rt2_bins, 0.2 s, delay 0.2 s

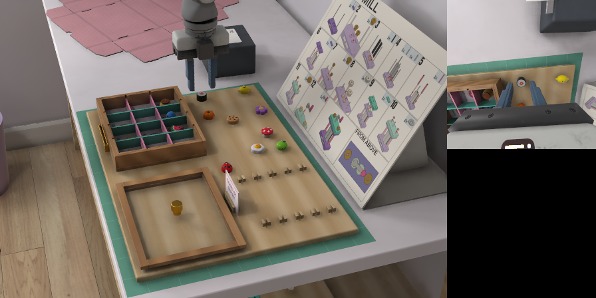R 671 231 52, -1 0 -100, 100 -4 -1, 35. Base. Camera 281 -1076 795, 26 79 -56, 95 -32 -1

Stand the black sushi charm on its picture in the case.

0 128 128 120 128 128 128 174 128 128 128
